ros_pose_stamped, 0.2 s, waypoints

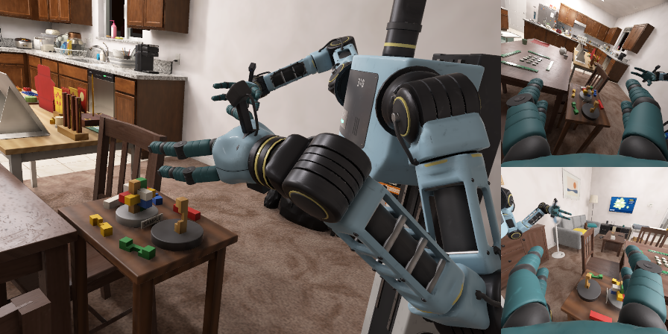R 377 -313 1122, 31 95 -7, 95 -30 8, 112, tips 19 -66 131, 19 66 131, -19 66 131, -19 -66 131. L 406 266 1126, 65 -76 -7, -69 -63 36, 112, tips 19 66 131, 19 -66 131, -19 -66 131, -19 66 131. Base. Camera 350 772 1251, -3 -95 -30, -99 0 11
right_pose: {position: {x: 0.3766, y: -0.3135, z: 1.1222}, orientation: {x: -0.572, y: -0.455, z: -0.568, w: 0.378}}
right_gripper: {position: 0.1117}
right_thumb: {thumb_x: 0.0186, thumb_y: -0.0658, thumb_z: 0.1312}
right_index: {index_x: 0.0186, index_y: 0.0657, index_z: 0.1312}
right_middle: {middle_x: -0.0186, middle_y: 0.0657, middle_z: 0.1312}
right_ring: {ring_x: -0.0186, ring_y: -0.0657, ring_z: 0.1312}
left_pose: {position: {x: 0.4057, y: 0.2663, z: 1.1258}, orientation: {x: 0.710, y: -0.181, z: 0.557, w: 0.392}}
left_gripper: {position: 0.1117}
left_thumb: {thumb_x: 0.0186, thumb_y: 0.0661, thumb_z: 0.1310}
left_index: {index_x: 0.0186, index_y: -0.0662, index_z: 0.1310}
left_middle: {middle_x: -0.0186, middle_y: -0.0662, middle_z: 0.1310}
left_ring: {ring_x: -0.0186, ring_y: 0.0662, ring_z: 0.1310}
base: {forward: 0.0000, left: 0.0000, turn_left: 0.000}

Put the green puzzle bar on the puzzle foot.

right_pose: {position: {x: 0.3766, y: -0.3130, z: 1.1224}, orientation: {x: -0.573, y: -0.455, z: -0.568, w: 0.377}}
left_pose: {position: {x: 0.4057, y: 0.2668, z: 1.1257}, orientation: {x: 0.709, y: -0.180, z: 0.557, w: 0.393}}
base: {forward: 0.0104, left: -0.0318, turn_left: 0.115}
